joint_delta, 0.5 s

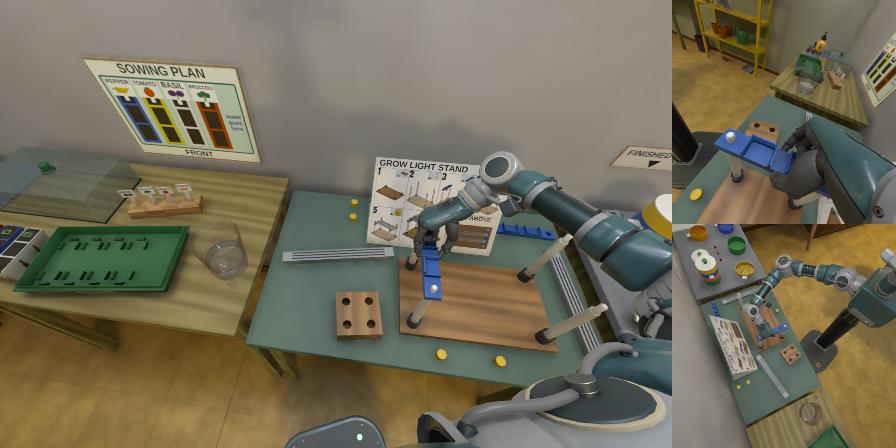R joints 26 69 -36 86 114 -80 -60, 408 -324 236, -34 14 -93, 36 93 1, 18, tips 15 24 124, 15 70 125, 6 45 64, -10 43 56, -22 41 51. Torso joints 842. Base. Head -15 52. Camera 125 -26 797, 59 -16 -79, -26 -97 0

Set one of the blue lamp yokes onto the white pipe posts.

R498497498499492503495485t501510498i502490497m500500500r500500500l500500500 B500500500
